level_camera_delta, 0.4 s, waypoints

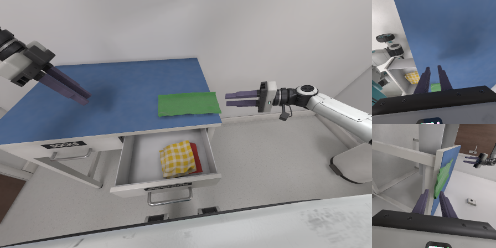R 190 376 433, -91 31 28, -34 -94 -4, 36. L -350 287 342, 42 91 8, -20 0 98, 25. Base. Head -7 52. Camera 1147, 0 78 62, 100 0 0

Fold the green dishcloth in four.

R447506502500500500500 L500500500 B500500500
